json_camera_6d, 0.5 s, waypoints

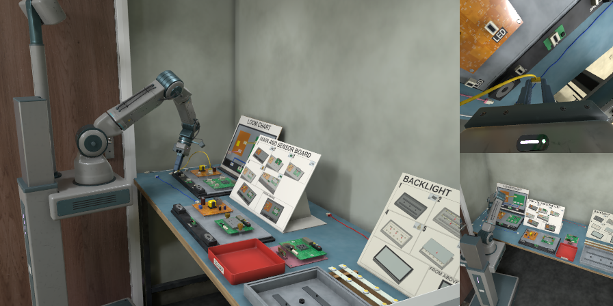R -256 74 2061, -29 95 -8, -12 -12 -98, 19. Base. Camera 1431, 0 -97 -23
{"arm": {"position": [-0.256, 0.074, 2.061], "rotation": [0.948, 0.278, -0.154, -0.124, -0.120, -0.985], "gripper": 0.019}, "base": [0.000, 0.000, 0.000]}

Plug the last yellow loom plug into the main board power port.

{"arm": {"position": [-0.133, 0.059, 2.030], "rotation": [0.751, -0.222, -0.622, -0.658, -0.175, -0.733], "gripper": 0.000}, "base": [0.000, 0.000, 0.000]}
